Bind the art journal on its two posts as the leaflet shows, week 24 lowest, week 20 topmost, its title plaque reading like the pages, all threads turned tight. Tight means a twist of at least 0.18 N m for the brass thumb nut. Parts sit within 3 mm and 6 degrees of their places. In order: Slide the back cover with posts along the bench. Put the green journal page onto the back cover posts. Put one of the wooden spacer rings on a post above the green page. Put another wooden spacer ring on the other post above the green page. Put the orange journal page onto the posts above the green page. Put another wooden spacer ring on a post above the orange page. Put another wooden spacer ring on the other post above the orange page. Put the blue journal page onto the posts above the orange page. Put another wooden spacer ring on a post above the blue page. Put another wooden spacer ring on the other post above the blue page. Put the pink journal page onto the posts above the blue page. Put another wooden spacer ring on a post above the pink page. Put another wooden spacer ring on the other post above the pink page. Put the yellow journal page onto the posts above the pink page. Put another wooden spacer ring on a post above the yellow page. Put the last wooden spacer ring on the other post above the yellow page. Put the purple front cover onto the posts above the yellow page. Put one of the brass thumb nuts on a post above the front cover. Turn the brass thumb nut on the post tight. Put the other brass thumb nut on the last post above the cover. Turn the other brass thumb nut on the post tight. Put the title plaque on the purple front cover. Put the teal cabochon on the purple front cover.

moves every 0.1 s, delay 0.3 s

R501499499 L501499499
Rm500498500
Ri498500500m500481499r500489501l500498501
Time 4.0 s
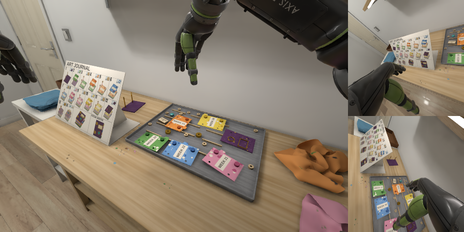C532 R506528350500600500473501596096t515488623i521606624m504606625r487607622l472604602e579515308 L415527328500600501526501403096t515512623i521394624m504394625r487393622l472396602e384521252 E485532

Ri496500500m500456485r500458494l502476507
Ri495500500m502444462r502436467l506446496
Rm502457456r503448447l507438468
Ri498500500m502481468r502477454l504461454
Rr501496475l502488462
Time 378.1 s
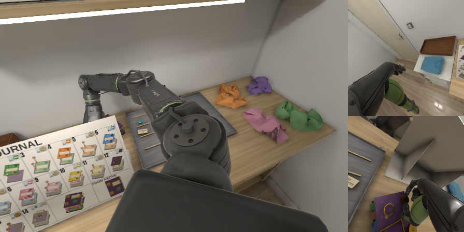C545 R418637365499600506514506401010t514530607i520565609m506545569r490542561l478540556e475569354 L371523207500600500597500474096t515512623i521394624m504394625r487393622l472396602e422516141 E425545

Rt499497499i502504500
Rt494499500i507502500
Rt488501500i511498500
Rt487503500i512495500
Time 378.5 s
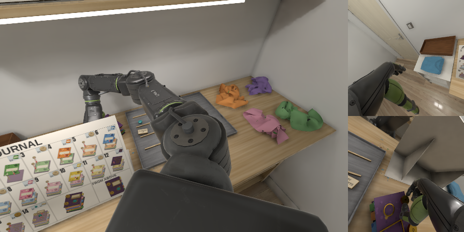C545 R418638364500600506514506401014t517528606i517568609m506545569r490542562l478540556e475570354 L371523207499600500597501474096t515512623i521394624m504394625r487393622l472396602e422516141 E425545

Rt491504500i507494500
Rt499506500i501493499
Rt504508499i496492498
Rt507509498i495492497
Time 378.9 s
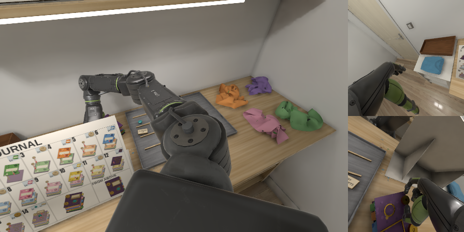C545 R418638364500600506514506401012t505528606i530566609m506545569r490542562l478540556e475570354 L371523207499600500597501474096t515512623i521394624m504394625r487393622l472396602e422516141 E425545

Rt506505499
Ri496495497
Rt507504498i495495497
Rt508504498i494495497
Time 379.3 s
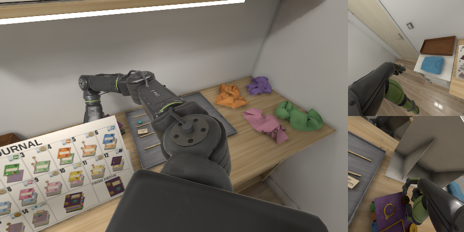C545 R418638365499600506514506401005t505533607i529561609m506545569r490542562l478540556e475570354 L371523207499600500597501474096t515512623i521394624m504394625r487393622l472396602e422516141 E425545

Rt509504497i494495497
Rt509504497i494494497
Rt508505496i495493496
Rt506505496i495493496
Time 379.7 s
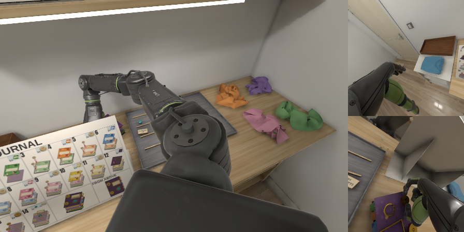C545 R418638365499600506514506401007t509532608i526564609m506545569r490542562l478540556e475569354 L371523207499600500597501474096t515512623i521394624m504394625r487393622l472396602e422516141 E425545

R502500498t505505496
Rt502498499i498501499
Rt501497499i500504499
Rt499497500i501505500
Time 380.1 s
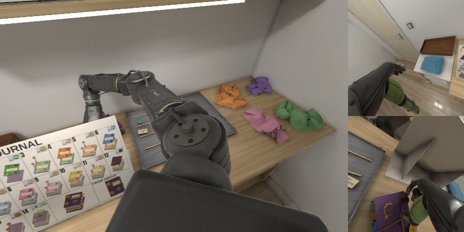C545 R418638365499600506514506401010t516530607i518565609m506545569r490542562l478540556e475570354 L371523207500600500597500474096t515512623i521394624m504394625r487393622l472396602e422516141 E425545

Rt496498500i505503500
Rt490500500i509499500
Rt487502500i512496500
Rt489504500i509495500
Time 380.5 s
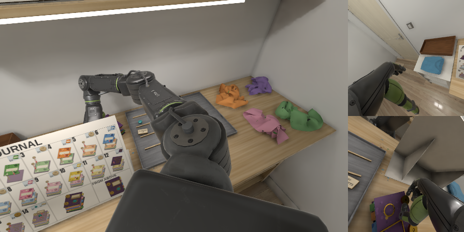C545 R418638364500600506514506401015t517527606i518569608m506545569r490542562l478540556e475570354 L371523207499600500597501474096t515512623i521394624m504394625r487393622l472396602e422516141 E425545

Rt496505500i504494500
Rt502508499i498492499
Rt506509498i495491497
Rt506506499
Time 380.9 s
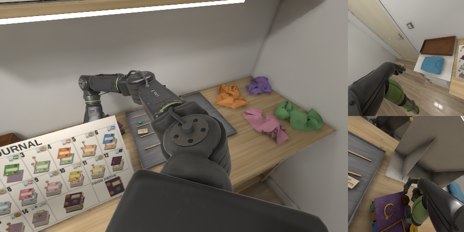C545 R418638364499600506514506401011t503529606i531565608m506545569r490542562l478540556e475570354 L371523207499600500597501474096t515512623i521394624m504394625r487393622l472396602e422516141 E425545

Rt506505499i495495498
Rt507504498i495495497
Rt507504498i494495497
Rt508504497i495495497
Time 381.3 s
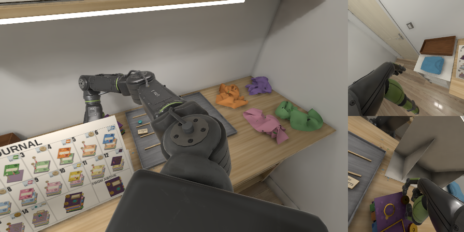C545 R418638364499600506514506401005t505533607i529561609m506545569r490542562l478540556e475570354 L371523207499600500597501474096t515512623i521394624m504394625r487393622l472396602e422516141 E425545

Rt509504497i495494497
Rt509504496i495494496
Rt508505496i495493496
hold
